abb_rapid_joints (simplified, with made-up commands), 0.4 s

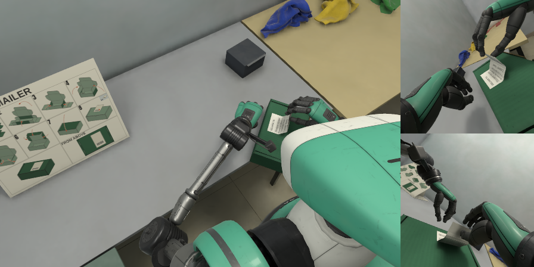R joints -51 45 25 134 -22 14 66, 386 -253 941, 67 36 -64, 57 30 77, 15, tips 15 32 124, 21 62 126, 4 62 125, -13 62 122, -27 64 109. L joints 40 16 -60 106 25 -48 16, 448 -156 897, 23 -33 -91, -54 74 -40, 5, tips 15 -37 124, 21 -57 126, 4 -57 125, -12 -58 122, -28 -60 109. Torso joints 268. Base. Camera 14 300 1777, 45 -26 -85, -47 -88 2
T_ROB_R: MoveAbsJ [-50.7,44.6,25.5,133.9,-21.7,13.8,66.3], v10, fine, tool0;
T_ROB_R: g_MoveTo 15.1;
T_ROB_R: Set_thumb [15.3,31.7,124.3];
T_ROB_R: Set_index [20.7,61.9,125.6];
T_ROB_R: Set_middle [3.9,61.6,124.8];
T_ROB_R: Set_ring [-12.9,62.3,121.6];
T_ROB_R: Set_little [-27.4,63.9,109.2];
T_ROB_L: MoveAbsJ [39.7,16.4,-59.7,105.9,24.6,-47.8,16.2], v10, fine, tool0;
T_ROB_L: g_MoveTo 5.2;
T_ROB_L: Set_thumb [15.2,-36.6,124.5];
T_ROB_L: Set_index [20.9,-56.7,125.6];
T_ROB_L: Set_middle [3.8,-57.0,124.9];
T_ROB_L: Set_ring [-12.5,-57.7,121.7];
T_ROB_L: Set_little [-27.9,-59.6,109.3];
Set_torso [268.4];
Set_base [0.0,0.0,0.0];

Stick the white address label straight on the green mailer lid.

T_ROB_R: MoveAbsJ [-50.6,44.6,25.4,133.9,-21.7,13.8,66.2], v10, fine, tool0;
T_ROB_R: g_MoveTo 15.0;
T_ROB_R: Set_thumb [14.8,31.1,124.9];
T_ROB_R: Set_middle [3.9,61.7,124.8];
T_ROB_L: MoveAbsJ [32.8,4.5,-61.0,104.4,0.6,-57.2,29.3], v150, fine, tool0;
T_ROB_L: g_MoveTo 5.4;
T_ROB_L: Set_thumb [15.0,-36.3,125.1];
T_ROB_L: Set_index [20.9,-57.0,124.9];
T_ROB_L: Set_ring [-12.5,-58.0,121.7];
Set_base [0.1,0.0,0.0];
